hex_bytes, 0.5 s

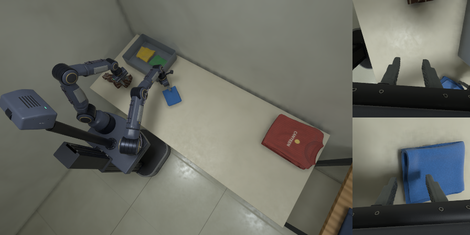R -232 1287 704, 23 95 -21, 31 -27 -91, 52. L -554 1101 679, 0 100 0, 70 0 71, 40. Base. Camera 1341, -12 94 31, 99 13 0

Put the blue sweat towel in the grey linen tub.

84A852637A5D7D985B866800800800800800800A32800800800
